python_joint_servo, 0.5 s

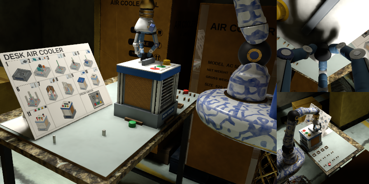R joints -7 15 6 102 -2 63 -1, 477 90 260, 0 0 -100, 96 26 0, 26, tips 0 -21 145, 18 10 146, -19 11 146. Torso joints 540. Base. Camera -36 998 437, 48 -82 -32, -85 -52 6
arm.servo_j([-0.118, 0.261, 0.112, 1.782, -0.033, 1.101, -0.025])
arm.gripper.move(0.026)
arm.move_thumb(0.000, -0.021, 0.145)
arm.move_index(0.018, 0.010, 0.146)
arm.move_middle(-0.019, 0.011, 0.146)
torso.move(0.540)
base.move(0.000, 0.000, 0.000)

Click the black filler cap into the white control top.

arm.servo_j([-0.119, 0.277, 0.111, 1.802, -0.035, 1.065, -0.024])
arm.gripper.move(0.025)
arm.move_thumb(0.000, 0.012, 0.124)
arm.move_index(-0.021, -0.013, 0.111)
arm.move_middle(0.022, -0.013, 0.109)
